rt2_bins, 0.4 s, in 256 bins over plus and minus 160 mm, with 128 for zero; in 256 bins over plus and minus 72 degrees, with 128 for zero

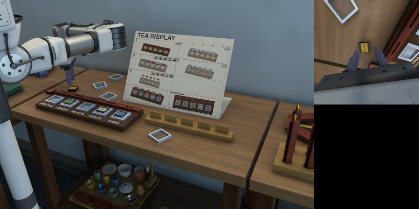R 656 316 855, 0 0 -100, -77 -63 1, 46. Base. Camera -128 -781 1377, 70 54 -46, 59 -80 -4

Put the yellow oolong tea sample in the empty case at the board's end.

0 131 131 120 128 129 117 149 128 128 128
